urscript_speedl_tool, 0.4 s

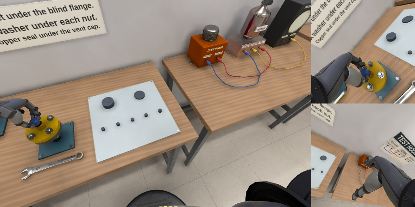R 215 99 397, 0 100 0, -17 0 99, 96, tips 15 -12 123, 21 106 124, 4 106 125, -13 107 122, -28 104 102. L -441 450 268, 0 100 0, 8 0 -100, 18, tips 15 -29 125, 23 -62 126, 6 -61 125, -10 -43 56, -22 -42 51. Camera 607, 0 79 61, 100 0 0

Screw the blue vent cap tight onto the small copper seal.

speedl(in_tool([0.000, 0.000, 0.000, 0.00, 0.00, 0.00]), a=5) # right
rq_move(0) # right
set_thumb([0.000, 0.000, 0.000]) # right
set_index([0.000, 0.000, 0.000]) # right
set_middle([0.000, 0.000, 0.000]) # right
set_ring([0.000, 0.000, 0.000]) # right
set_little([0.000, 0.000, 0.000]) # right
speedl(in_tool([0.000, -0.004, 0.001, 0.00, -0.01, 1.30]), a=5) # left
rq_move(247) # left
set_thumb([0.000, 0.000, 0.000]) # left
set_index([0.000, 0.000, 0.000]) # left
set_middle([0.000, 0.000, 0.000]) # left
set_ring([0.000, 0.000, 0.000]) # left
set_little([0.000, 0.000, 0.000]) # left
